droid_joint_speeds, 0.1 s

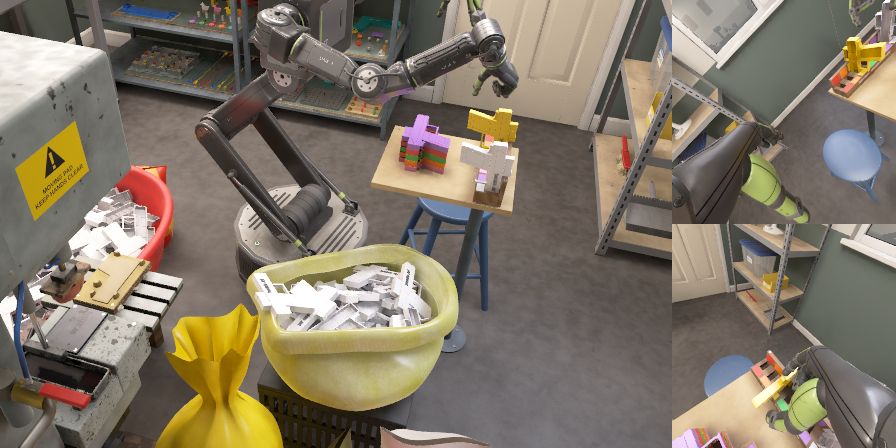R joints 78 8 -35 56 66 -95 2, 594 -27 231, -32 17 -93, 74 65 -14, 36, tips 15 12 125, 15 82 126, 6 43 74, -10 40 66, -21 39 60. L joints 90 89 -60 132 85 -85 43, 366 341 261, 0 0 -100, -100 0 0, 96, tips 15 12 123, 21 -106 124, 4 -106 125, -13 -107 122, -28 -104 102. Torso joints 333. Base. Camera 899 -1493 975, -34 68 -65, 88 48 4

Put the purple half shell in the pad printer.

[-0.25, 0.42, -0.08, 0.59, 0.78, 0.06, -0.87, 0.63, 0.000, 0.000, 0.000, 0.000, 0.000, 0.000, 0.000, 0.000, 0.000, 0.000, 0.000, 0.000, 0.000, 0.000, 0.000, 0.01, 0.00, 0.01, -0.01, 0.01, -0.01, -0.01, 0.00, 0.000, 0.000, 0.000, 0.000, 0.000, 0.000, 0.000, 0.000, 0.000, 0.000, 0.000, 0.000, 0.000, 0.000, 0.000, -0.004, 0.000, 0.000, 0.00]
